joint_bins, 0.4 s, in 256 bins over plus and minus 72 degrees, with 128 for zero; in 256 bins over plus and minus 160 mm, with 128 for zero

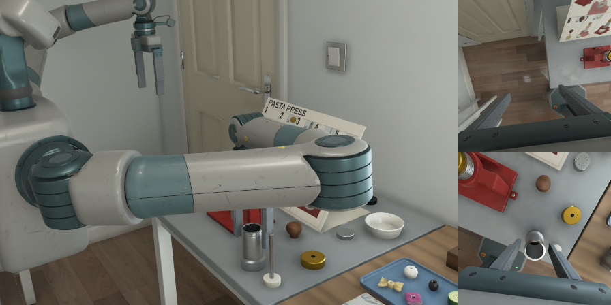R joints 97 45 -97 129 -88 85 -111, 469 -189 78, 0 0 -100, 26 -97 0, 74. L joints 143 60 -123 101 117 -100 36, 517 425 321, 0 0 -100, 0 -100 0, 128. Torso joints 614. Base. Camera -90 -999 651, 50 80 -35, 84 -54 -4

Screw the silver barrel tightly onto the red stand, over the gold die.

128 128 128 128 128 128 128 74 128 128 128 128 128 128 128 255 128 128 128 128
